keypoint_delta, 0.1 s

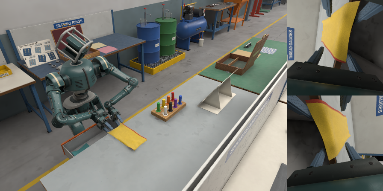R -287 1063 1143, 75 38 -55, 29 -93 -25, 63. L -216 1063 1221, 56 38 -73, -27 92 26, 72. Base. Camera 1889, -2 54 84, 100 3 0

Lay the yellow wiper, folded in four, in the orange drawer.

R498499502503491498498509503 L497499503504490498498510504 B500500500
